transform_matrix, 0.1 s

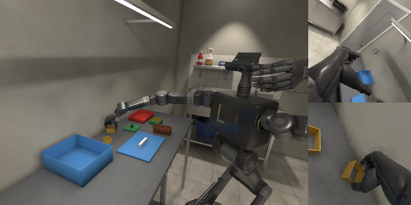R 610 -606 42, -15 -30 -94, 89 -45 0, 37, tips 15 10 124, 15 81 125, 6 44 70, -10 41 62, -21 40 56. L 286 221 578, 55 -82 -17, -81 -57 14, 96, tips 15 12 123, 21 -106 124, 4 -106 125, -13 -107 122, -28 -104 102. Base. Camera 785 535 618, -41 -86 -30, -91 42 4
right matrix: 0.423 0.893 -0.152 0.610 0.841 -0.450 -0.301 -0.606 -0.337 0.000 -0.941 0.042; gripper: 0.037; thumb: 0.015 0.010 0.124; index: 0.015 0.081 0.125; middle: 0.006 0.044 0.070; ring: -0.010 0.041 0.062; little: -0.021 0.040 0.056
left matrix: 0.214 -0.807 0.550 0.286 -0.058 -0.573 -0.818 0.221 0.975 0.143 -0.169 0.578; gripper: 0.096; thumb: 0.015 0.012 0.123; index: 0.021 -0.106 0.124; middle: 0.004 -0.106 0.125; ring: -0.013 -0.107 0.122; little: -0.028 -0.104 0.102
base: 0.000 0.000 0.000

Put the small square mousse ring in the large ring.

right matrix: 0.437 0.885 -0.157 0.591 0.834 -0.465 -0.298 -0.608 -0.337 -0.001 -0.941 0.064; gripper: 0.022; thumb: 0.016 0.026 0.122; index: 0.016 0.066 0.124; middle: 0.006 0.044 0.068; ring: -0.010 0.041 0.059; little: -0.020 0.040 0.055
left matrix: 0.213 -0.807 0.550 0.287 -0.057 -0.573 -0.818 0.221 0.975 0.143 -0.168 0.579
